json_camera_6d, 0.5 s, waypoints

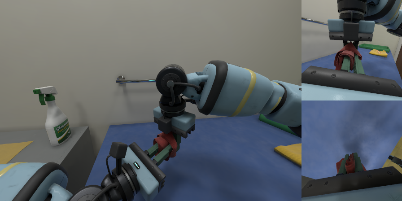R 71 141 341, 10 92 37, 67 22 -71, 14. L 48 127 309, 74 -32 59, 67 38 -63, 11. Base. Head -8 18. Camera 374, 0 -95 -31
{"right": {"position": [0.071, 0.141, 0.341], "rotation": [0.740, -0.317, 0.593, 0.665, 0.220, -0.713], "gripper": 0.014}, "left": {"position": [0.048, 0.127, 0.309], "rotation": [0.028, -0.866, -0.499, 0.674, 0.384, -0.631], "gripper": 0.011}, "base": [0.000, 0.000, 0.000], "head": [-0.140, 0.315]}

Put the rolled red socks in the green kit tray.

{"right": {"position": [0.071, 0.141, 0.341], "rotation": [0.740, -0.318, 0.593, 0.666, 0.220, -0.713], "gripper": 0.011}, "left": {"position": [0.043, 0.129, 0.305], "rotation": [0.028, -0.866, -0.499, 0.675, 0.385, -0.630], "gripper": 0.011}, "base": [0.000, 0.000, 0.000], "head": [-0.140, 0.315]}
